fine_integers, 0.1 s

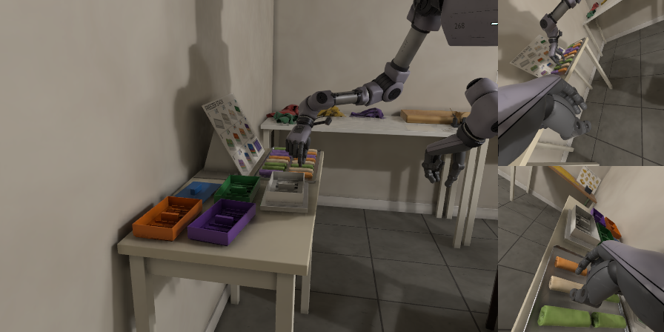R 432 -374 49, 3 4 -100, 78 62 5, 16, tips 15 24 124, 22 68 126, 5 43 75, -11 40 66, -27 38 60. L 299 140 125, 0 -4 -100, -14 99 -4, 22, tips 15 -28 124, 22 -65 126, 5 -65 125, -11 -40 66, -27 -38 59. Base. Camera 1133 867 455, -35 -89 -29, -93 37 0
43199,-37434,4863,13580,28200,810,1633,1532,2439,12447,2235,6806,12566,500,4336,7465,-1131,4023,6628,-2702,3756,6013,29852,14036,12455,-2175,31315,-675,2153,1499,-2844,12442,2206,-6507,12571,500,-6488,12505,-1127,-3965,6595,-2704,-3757,5933,0,0,0

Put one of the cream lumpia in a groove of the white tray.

43162,-37528,4263,13578,28199,800,1652,1525,2456,12445,2245,6819,12570,500,4337,7496,-1120,4014,6558,-2679,3741,5978,29849,14047,12455,-2175,31316,-672,2099,1567,-2815,12427,2197,-6514,12570,500,-6495,12503,-1174,-3960,6606,-2709,-3763,5933,4,-5,1
